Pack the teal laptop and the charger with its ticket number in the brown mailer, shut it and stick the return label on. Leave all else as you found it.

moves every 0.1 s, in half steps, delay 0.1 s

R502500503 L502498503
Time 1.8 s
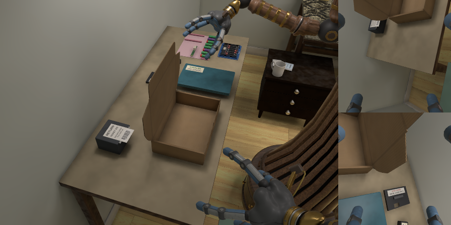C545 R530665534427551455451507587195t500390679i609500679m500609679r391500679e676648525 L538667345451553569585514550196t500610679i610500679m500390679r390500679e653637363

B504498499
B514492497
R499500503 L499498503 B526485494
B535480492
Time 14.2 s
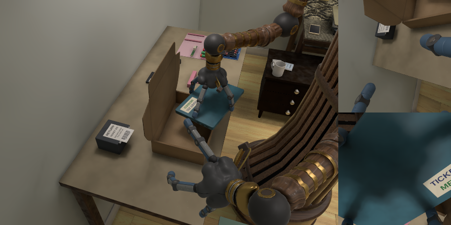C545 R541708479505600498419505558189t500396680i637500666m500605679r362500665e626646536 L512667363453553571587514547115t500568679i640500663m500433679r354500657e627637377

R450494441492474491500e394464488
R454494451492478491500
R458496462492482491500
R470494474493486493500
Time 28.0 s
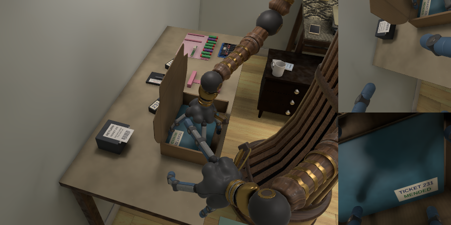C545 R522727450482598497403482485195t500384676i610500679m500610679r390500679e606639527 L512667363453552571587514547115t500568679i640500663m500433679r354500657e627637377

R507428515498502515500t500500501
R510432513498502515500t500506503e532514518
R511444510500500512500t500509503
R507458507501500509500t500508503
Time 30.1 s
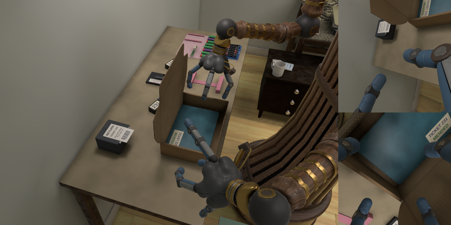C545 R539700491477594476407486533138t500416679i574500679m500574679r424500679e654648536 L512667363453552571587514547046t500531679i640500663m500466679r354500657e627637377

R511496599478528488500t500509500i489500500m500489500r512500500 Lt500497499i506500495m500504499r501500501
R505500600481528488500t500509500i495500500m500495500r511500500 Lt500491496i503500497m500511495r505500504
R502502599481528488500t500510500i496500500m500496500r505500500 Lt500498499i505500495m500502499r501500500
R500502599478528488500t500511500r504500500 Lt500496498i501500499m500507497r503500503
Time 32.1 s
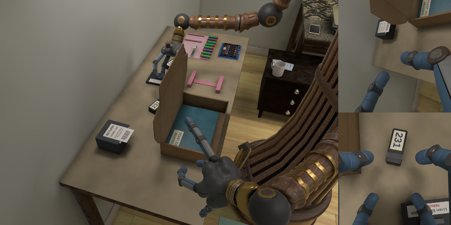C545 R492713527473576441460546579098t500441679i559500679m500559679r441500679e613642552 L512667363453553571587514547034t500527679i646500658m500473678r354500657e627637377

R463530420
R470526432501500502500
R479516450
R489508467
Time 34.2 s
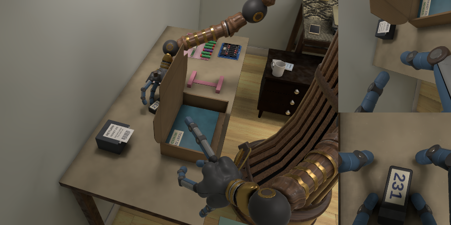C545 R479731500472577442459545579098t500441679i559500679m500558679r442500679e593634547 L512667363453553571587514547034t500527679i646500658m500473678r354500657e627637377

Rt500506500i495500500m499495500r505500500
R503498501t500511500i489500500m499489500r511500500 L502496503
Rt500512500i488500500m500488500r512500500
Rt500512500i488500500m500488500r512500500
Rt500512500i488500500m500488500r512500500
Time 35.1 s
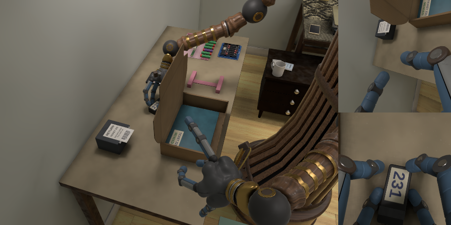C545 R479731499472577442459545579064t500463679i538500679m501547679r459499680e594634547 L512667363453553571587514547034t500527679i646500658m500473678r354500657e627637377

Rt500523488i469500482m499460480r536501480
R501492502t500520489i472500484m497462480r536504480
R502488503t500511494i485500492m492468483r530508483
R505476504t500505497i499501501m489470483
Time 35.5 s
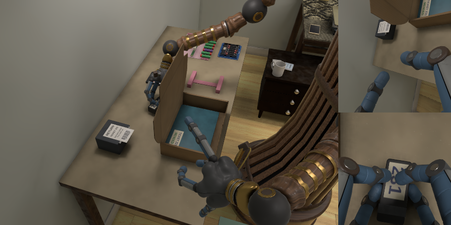C545 R479731499472577442459545579034t500480669i511499664m511533675r471490674e594634547 L512667363453553571587514547034t500527679i646500658m500473678r354500657e627637377

R508464509t500501500i501502503
R512454523i501502502m489472484 L502498503
R521454539 L500496507498502501500
R528456558 L495492519494506501500
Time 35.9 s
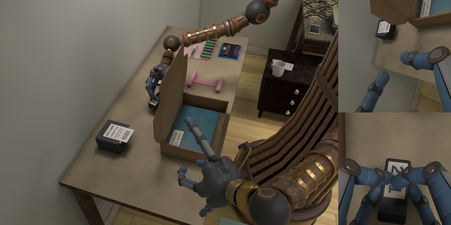C545 R480724502472577442459545579029t500483668i508498662m511532675r471490674e599637548 L512667363453552571587514547034t500527679i646500658m500473678r354500657e627637377

R537462576 L490488534487510501500
R543468589 L485484549482516502500
R546470594 L481480561479520504500
R546472594500502500500 L476476568474524504500
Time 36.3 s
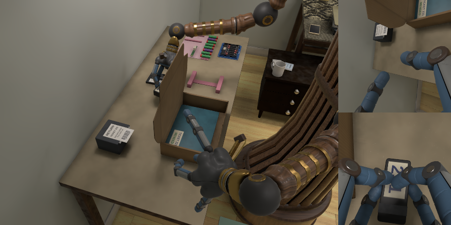C545 R487716517472577442459545580029t500483668i508498662m512532675r471490674e610641551 L509665369458558570590519539034t500527679i646500658m500473678r354500657e625637378

R547472596 L474476572473524505500
R549472592r526510485 L473474575474526504500
R551472586 L476474576474526504500
R557472566 L475474574473526505500e464482487
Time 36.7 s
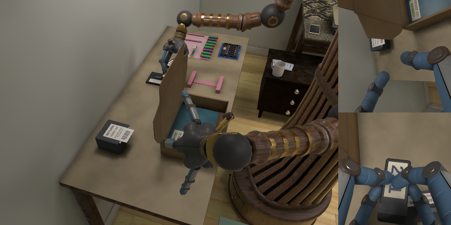C545 R497710537471577443460545580029t500483668i508498662m512532675r471490674e619644553 L504661384469570564595527517034t500527679i646500658m500473678r354500657e620636378

R566472542 L476476576473524505500e461480486
R576474510 L477476573474524504500
R587474484 L475476574474526504500
R592474467 L469478573476524503500
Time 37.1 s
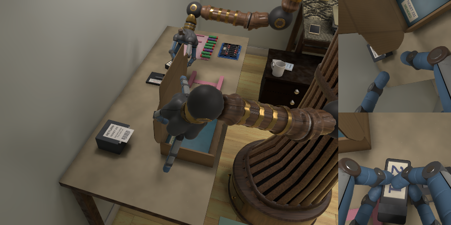C545 R511704546471577443460545580029t500483668i508498662m512531675r471490674e630647551 L498657400478582553595530492034t500527679i646500658m500473678r354500657e612632376

R596474458 L463480570477524500500
R596474453 L448486565482524497500
R592476451 L433492560487522494500
R578480448497500499500 L421498555491520489500
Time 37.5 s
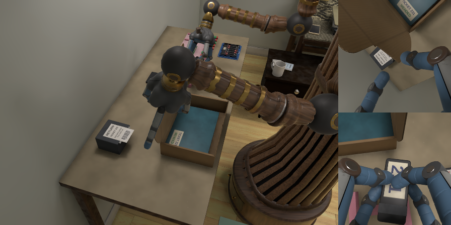C545 R531698538471577443461544581029t500483668i508498662m512531675r471490674e649649540 L489653415487590542591527469034t500527679i646500658m500473678r354500657e596624375

R562486441e560494456 L414500551494518487500
R541494428499502498500 L418500543497514488500
R521500415 L429500537498512489500
R503506405500502500500 L448500527499508494500
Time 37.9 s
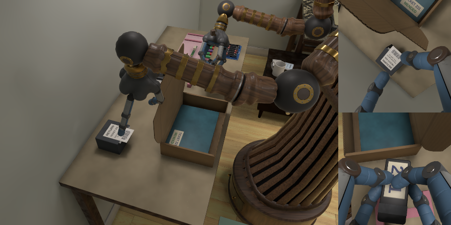C545 R544695525470577443462545581029t500483668i508498662m512531675r471490674e664647531 L472654425503593538588516455034t500527679i646500658m500473678r354500657e571606380

R491510400498504501500 L469498519498504497500
R484516397498506501500 L488498507500502500500
R480518398498506501500
R473522402498506501500
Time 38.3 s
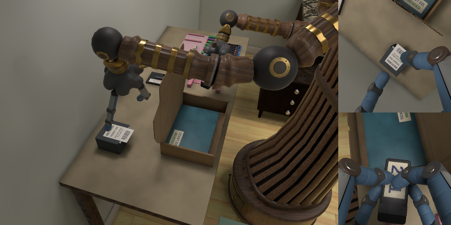C545 R542698503469577444464545582029t500483668i508498662m512531675r471490674e668646529 L463654430509593537586511451034t500527679i646500658m500473678r354500657e560596386

R469526404500506500500
R467530408500506500500
R468530409
R471526419499504503500
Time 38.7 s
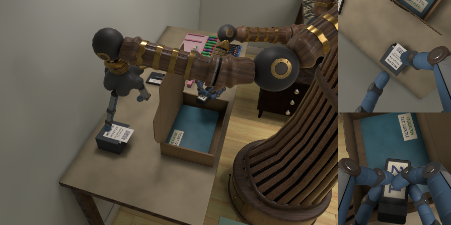C545 R536704481467577446468545583029t500483668i508498662m512531675r471490674e663647531 L463654429508593537586512451034t500527679i646500658m500473678r354500657e561596386

R475522433499506503500
R482514452
R488508470
R496502486
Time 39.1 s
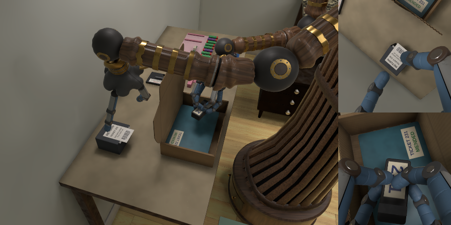C545 R530710466465577446470545584029t500483668i508498662m512531675r471490674e655648533 L463654429508593537586512451034t500527679i646500658m500473678r354500657e561596386

R499500498
hold
hold
hold
hold
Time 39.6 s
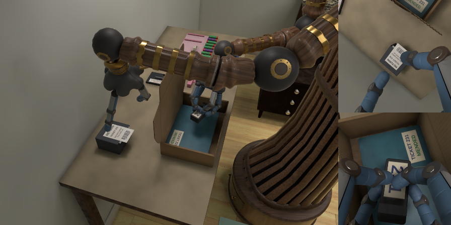C545 R529710464465577446470545584029t500483668i508498662m512531675r471490674e654648534 L463654429508593537586512451034t500527679i646500658m500473678r354500657e561596386

R500504500
R497514495
R492528486500502500500
R489540481 L502498503
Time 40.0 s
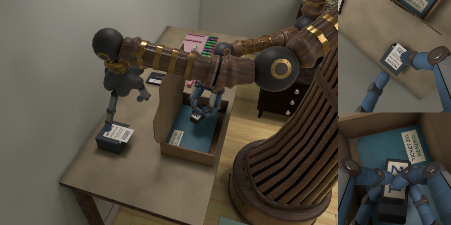C545 R528713463465577446470545584029t500483668i508498662m512531675r471490674e652648534 L463654429508593537586512451034t500527679i646500658m500473678r354500657e561596386

R487544480
R489542481
R491532485
R494522490
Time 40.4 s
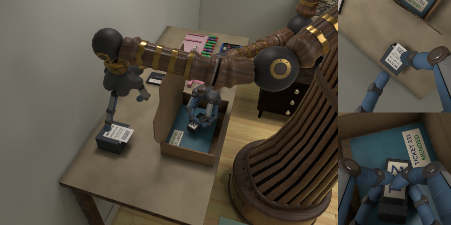C545 R525723458465577447471545584029t500483668i508498662m512531675r471490674e645649536 L463654429508593537586512451034t500527679i646500658m500473678r354500657e561596386

R497512495
R501506497
hold
hold
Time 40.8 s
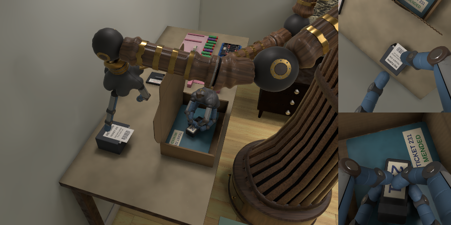C545 R524726456464577447471545584029t500483668i508498662m512531675r471490674e642648537 L463654429508593537586512451034t500527679i646500658m500473678r354500657e561596386

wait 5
Rt500497501i505502504m494477487r522505488
R504496502t500482507i523502512m494495497r503504498
Rt500465510i538502515m494518503r480505504
R501496502t500464508i544503513m494527504r470506505
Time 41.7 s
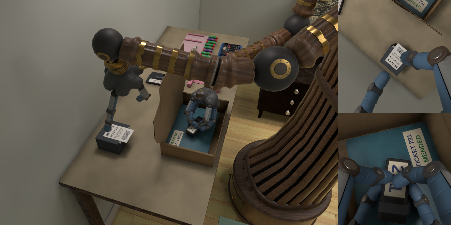C545 R524726456464577447471545584034t500478670i513497665m512531674r472488673e642648537 L463654429508593537586512451034t500527679i646500658m500473678r354500657e561596386

Rt500476504i533501506m495529504r469505504
Ri518500502m493516502r483508502
Rm494505501r495506501
R504498502m496499500r501504500
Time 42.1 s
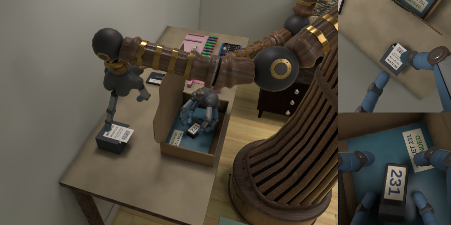C545 R524725456464577447471545584098t500442679i557500678m504560679r440496679e642648537 L463654429508593537586512451034t500527679i646500658m500473678r354500657e561596386

R506492506
R508484509503500501500
R511470514505500501500
R518458522511498503500
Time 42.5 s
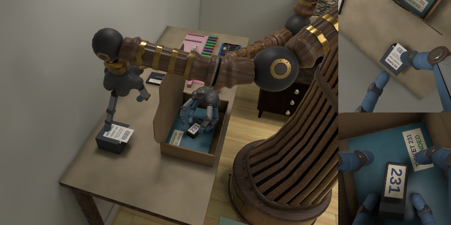C545 R524724457464577447471545585098t500441679i559500678m500559679r440500679e644648536 L463654429508593537586512451034t500527679i646500658m500473678r354500657e561596386

R522448529522498505500
R526444531529500506500
R529448532533500508500
R532458532537498508500
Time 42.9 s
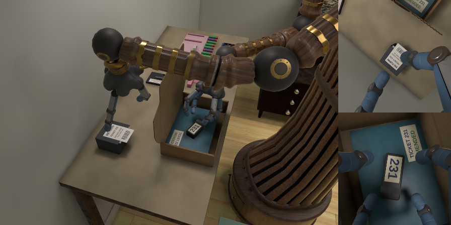C545 R529713463462583458469531590098t500441679i559500678m500559679r440500679e651648534 L463654429508593537586512451034t500527679i646500658m500473678r354500657e561596386

R533468531540500508500
R533472531540500511500e523496488
R535476530538498509500
R536476532540500508500
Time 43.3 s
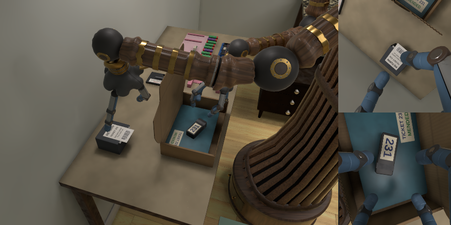C545 R535706470456588482467503594098t500441679i559500678m500559679r440500679e659648532 L463654429508593537586512451034t500527679i646500658m500473678r354500657e561596386

R535478530540500508500
R535478530540500508500
R536478532541500510500
R536478532540498511500
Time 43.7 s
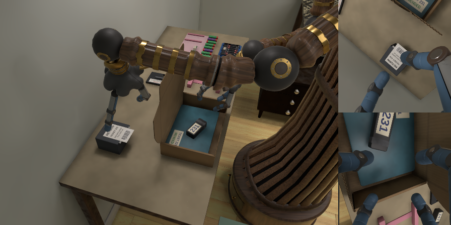C545 R542701478451587507467474591098t500441679i559500678m500559679r440500679e664647531 L463654429508593537586512451034t500527679i646500658m500473678r354500657e561596386

R535478530538498509500
R535480530540500508500
R535480530540500508500
R533480531538500509500
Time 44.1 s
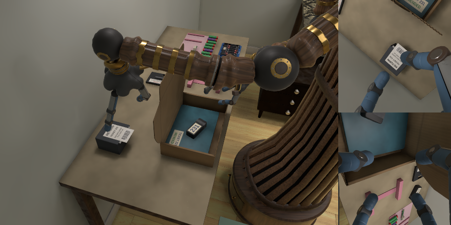C545 R549696485445578530469447579098t500441679i559500678m500559679r440500679e668647531 L463654429508593537586512451034t500527679i646500658m500473678r354500657e561596386

R534480533540500511500
R536480532538500509500
R534482529536500509500
R526484524530500507500
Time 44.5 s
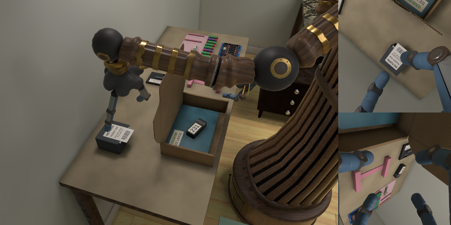C545 R556691493440562550473425560098t500441679i559500678m500559679r440500679e671646533 L463654429508593537586512451034t500527679i646500658m500473678r354500657e561596386

R519490519522500505500
R512494512514500503500
R507496507507500500500
hold
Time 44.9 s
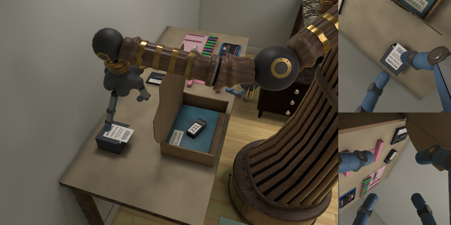C545 R560688497437550559476415546098t500441679i559500678m500559679r440500679e673646533 L463654429508593537586512451034t500527679i646500658m500473678r354500657e561596386

hold
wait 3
Rt500492502i513500503m500507502r489500502
Rt500476504i540500502m500523504r464500502
Rt500460502i564500492m500537502r440500495
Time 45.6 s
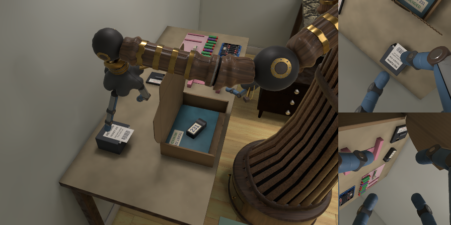C545 R560688497437550560476414545101t500440679i562500679m500560679r439500679e673646533 L463654429508593537586512451034t500527679i646500658m500473678r354500657e561596386

Rt500462499i571500477m500539498r431500480
Rt500476497i548500478m500529496r455500482
Rt500487497i521500486r473500483
Rt500493498i508500493r488500490
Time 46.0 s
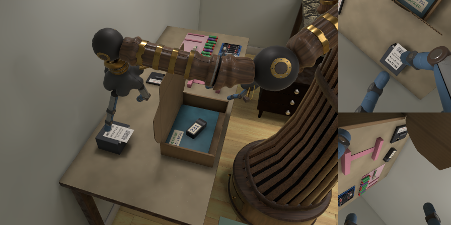C545 R560688497437550560476414545188t500396681i638500664m500603681r366500667e673646533 L463654429508593537586512451034t500527679i646500658m500473678r354500657e561596386

hold
R501500502501500502500t500507500m500498500 L504498502
R495506503500502504500t500514500m500492500 L504500502497500499500
R486512504501504509500m500489500 L504506502496502498500
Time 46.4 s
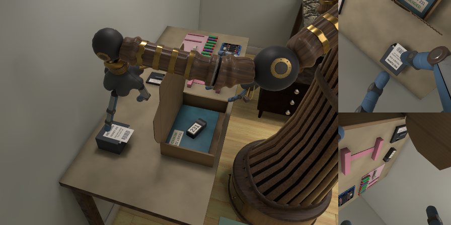C545 R560688497437549560476414545195t500391679i646500658m500608679r359500662e673646533 L463654429508593537586512451034t500527679i646500658m500473678r354500657e561596386

R474522504500508516500t500509499m500490499 L504512502495504499500
R464532506502512522500t500505499m500490499 L505516501492506498500
R451536509501514525500t500505500m500489500 L507520500490508499500
R446536507501514525500t500505500m500488500 L510520501488510500500e491492505
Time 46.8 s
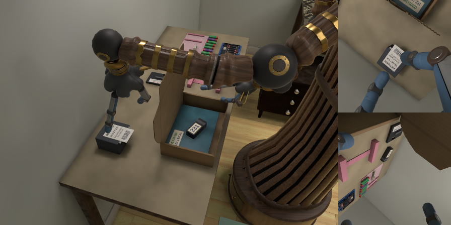C545 R555693497436541565489411545169t500406679i646500657m500595679r359500662e664647533 L464657429510594533585509448034t500527679i646500658m500473678r354500657e559595388

R446526512501512521500t500507500m500488500 L518516498488508500500
R450514514501508513500t500508500m500488500 L524510497490508504500
R461502512500504507500t500508500m500488500 L537504496494508509500
R471494511t500507500m500488500 L546498491497508514500
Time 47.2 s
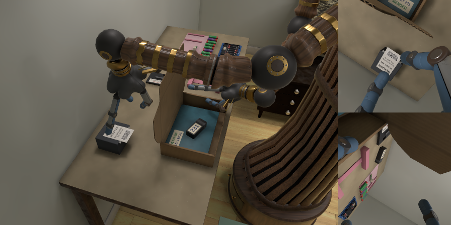C545 R542699500436529571508410544147t500414679i646500657m500580679r359500662e643648533 L466661428511596525581505442034t500527679i646500658m500473678r354500657e561597387

R484494508t500507500m500488500 L552492489500508519500
R491496505t500508500m500488500 L553490491503508520500
Rt500509500m500488500 L552492494503510520500
Rt500508500m500488500 L548496494501512521500
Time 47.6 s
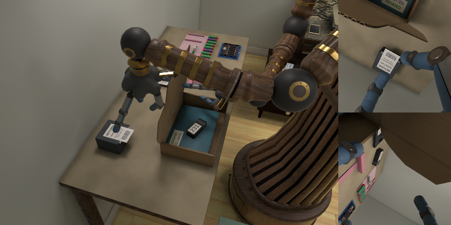C545 R538698501436529571509411544123t500423679i646500657m500566679r359500662e639648533 L476660426500597523577515438034t500527679i646500658m500473678r354500657e575609378

Rt500511500m500488500 L540502497499514517500e554534481
Rt500512500m500488500 L535508500495516515500e543524486
Rt500512500m500488500 L527516502492518514500i501504499
Rt500512500m500488500 L518524506489520513500
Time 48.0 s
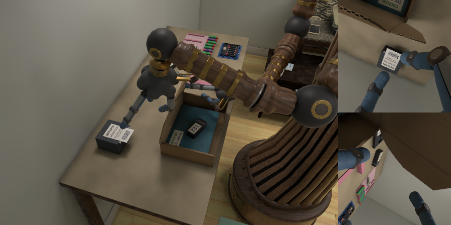C545 R538698500434528570508410544096t500436679i644500659m500552679r359500662e641648533 L484660424488596524568525431034t500527679i646496658m500473678r354500657e588618374

Rt500512500m500488500 L508530505487520513500i500506500
Rt500512500m500488500 L504534502487518513500
Rt500512500m500489500 L500536500487514513500i498507502
Rt500512500m500494500 L502538499487508513500i497507503
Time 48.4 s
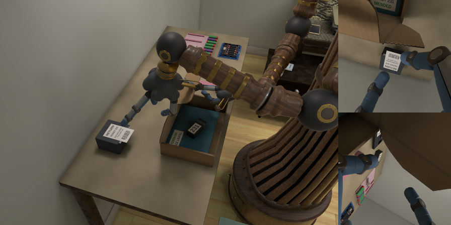C545 R538698501434528570508411544066t500452679i644500659m500537679r359500662e642648533 L486665425484597520558525423034t500527679i650497653m500473678r354500657e592621374

Rt500512500m500496500 L507538496490500511500i496508504
L515536493493492507500i495508505
R496496509t500505497i499500501m500488495r496500497 L524532497496484505500i494506506
R499496514500504496500t500513493i494500505m500476488r499500499 L530528503499476503500i493504507
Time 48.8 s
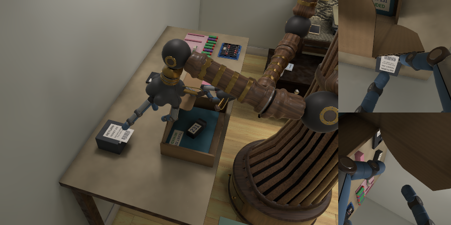C545 R538698501434528570508411544045t500466679i644500659m500531679r359500662e641648533 L487672424480597515559524423032t500525678i653501651m500473678r354500657e596624376

R507498526501500490500t500517491i492500506m500472484r504500503 L534526510501474502500t500504502i491502509
R516498537502496485500t500513494i492501506m500482489r508500506 L535522516503474501500i491502509
R523496549502490480500t500504499i492501506m500496498r508500506 L534520521503478501500t500505502i492498507e534526521
R527496559504486479500t500488509i507501494m500526514r492500493e611490498 L527514521501480502500t500504502i495496505
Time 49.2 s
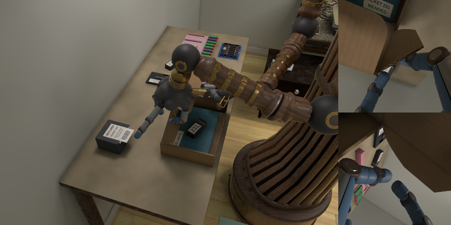C545 R539698504434531568501410543002t500482670i640499662m500504665r362500664e652648533 L494675424479597514572525435033t500526678i647507656m500473678r354500657e604631380

R528494572504480479500i509500493e615482504 L523512519498482501500i491494507
R525494583505474478500i508500494 L519510519498486501500t500503501i493493506
R520494598505470481500t500497501 L514508515500490500500i497496503
R515492606504468484500 L509508511498492501500i499495501
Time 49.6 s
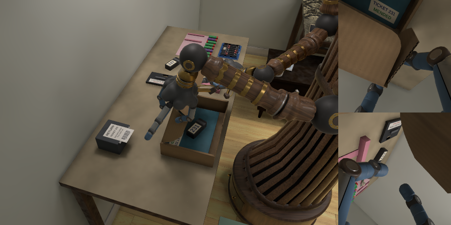C545 R544697519430541559480410539037t500471679i646500657m500527678r355500659e678644534 L498677427478597514578526442034t500526679i638507664m500473678r354500657e609634383

R511490610504468484500 Lt500503501i501494499
R505490612504466484500 L502504508498494501500i503494497
R496488605502468485500 Li505493495
R485486594502470487500 L502506508i507493494
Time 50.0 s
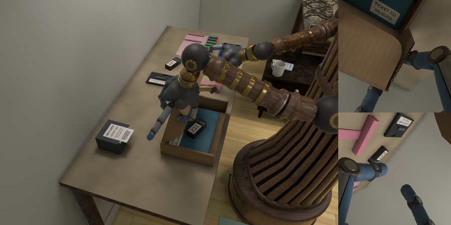C545 R546696542424550542459413529040t500470679i646500657m500530679r354500658e697638540 L499677427478596514579526444035t500528679i637503665m500473678r354500657e610634383

R468482583500472488500e489502575 Li508494493
R453478573500474488500e465510585 Li508495493
R439476558498474489500e447516567 Li507497493
R427476542496476490500e433522543 Lt500501501i506498494
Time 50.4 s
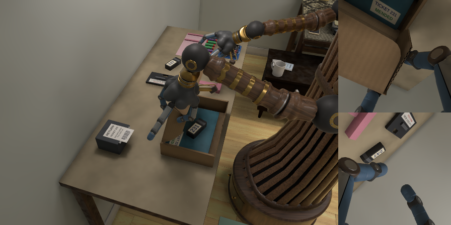C545 R539693560422557525446418517040t500470679i646500657m500530679r354500657e696637555 L499677427478596514579526445036t500528679i642498661m500473679r354500657e610635384

R426476524496480490500e424524530 Li506499494m501500501
R433478506498484492500 Li506499494
R449482496500488496500 Li506499493
R465488496501492497500 Li507500492
